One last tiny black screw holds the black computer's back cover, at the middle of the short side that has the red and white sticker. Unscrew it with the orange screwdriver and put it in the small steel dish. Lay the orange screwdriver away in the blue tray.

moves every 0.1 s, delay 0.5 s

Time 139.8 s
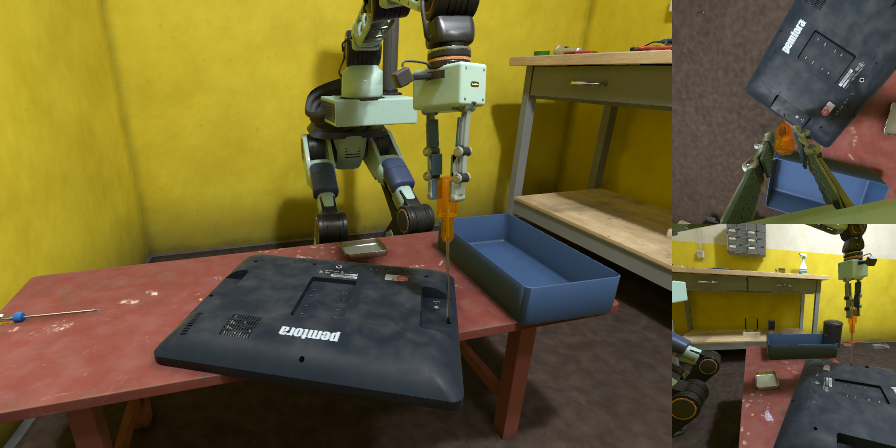C521 R544546411502599485433513573031e529464508

hold
R499500500
R499497499501504499500
R497495500501523496500
R496495502501543494500
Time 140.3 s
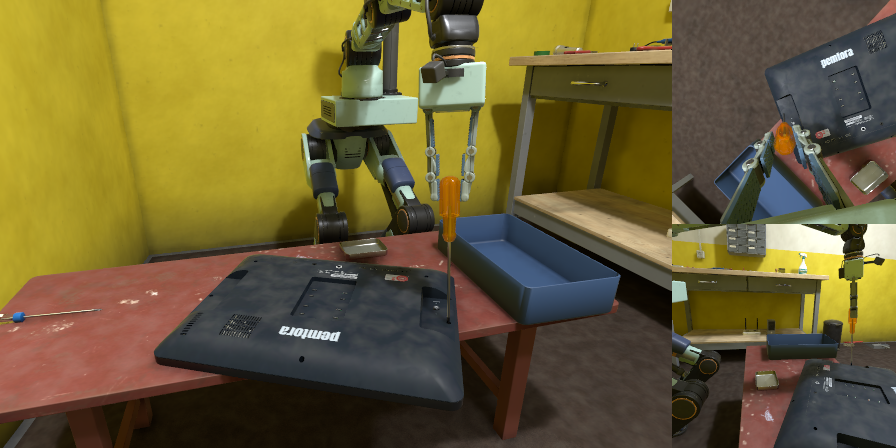C521 R545545410502599484405507532031e529467507

R496496504501553492500
R496499506501553492500
R496500507501553492500
R498500507501553492500
R500500507502554492500
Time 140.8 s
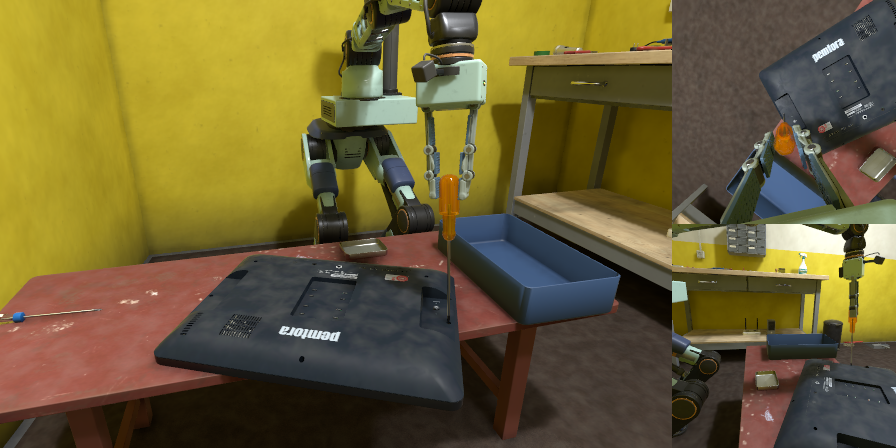C521 R545544411502599485416510553031e529467507

R501500507502553492500e510491505
R501500506501553492500
R502500506501554492500
R503500505501554492500
R504500504501553492500
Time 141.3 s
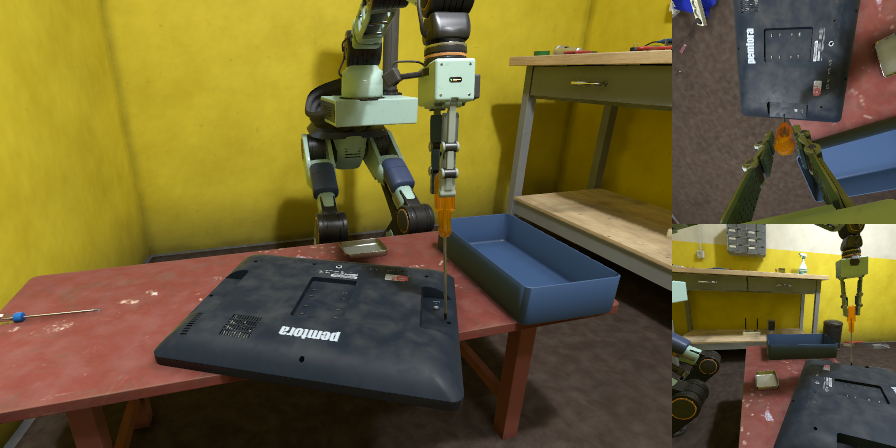C521 R543544414502599485504515599031e529458510

R503499503501553491500
R504499502501554491500
R504499500501553492500
R505500499501552492500
R504500497501553492500
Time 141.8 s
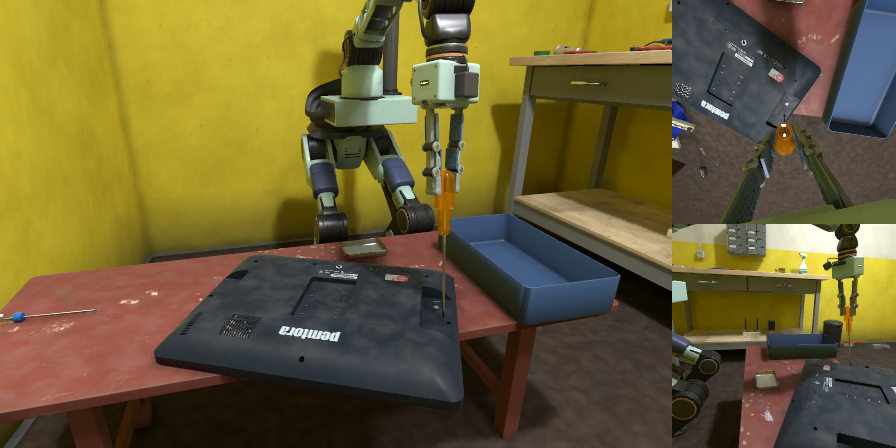C521 R544544417502599485587506548031e535453512

R504499496501553492500
R503500496501553492500
R503499495501553491500
R501499495501553491500
R499499495501553492500
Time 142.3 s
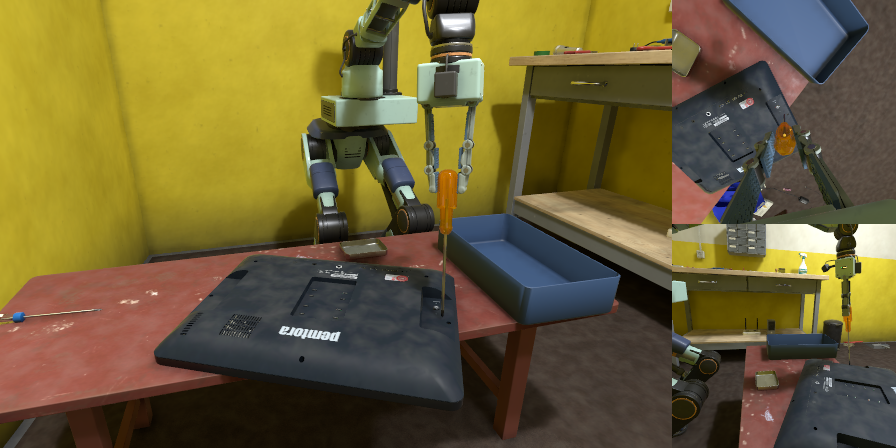C521 R546544417502599485586491450031e540453513

R499499495501554492500
R498499495501554492500
R497499496501554492500
R496500496500551492500
R497500498500532495500
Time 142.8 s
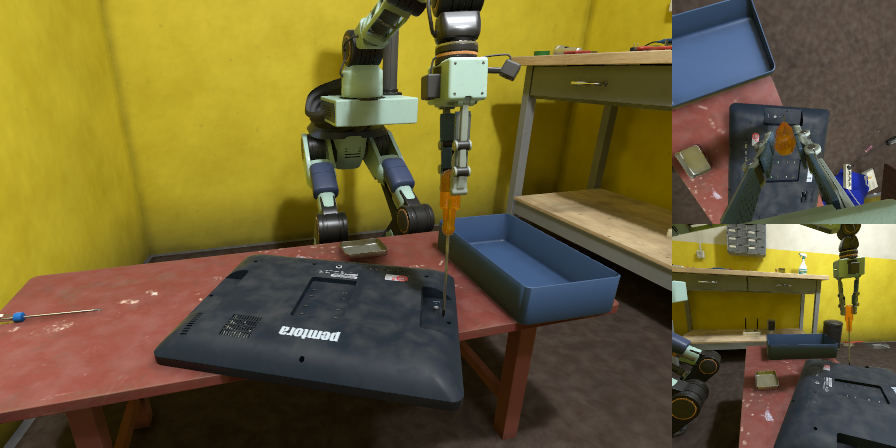C521 R547544415503599485501485401031e542459512

hold
hold
R500500500500500500500
hold
hold
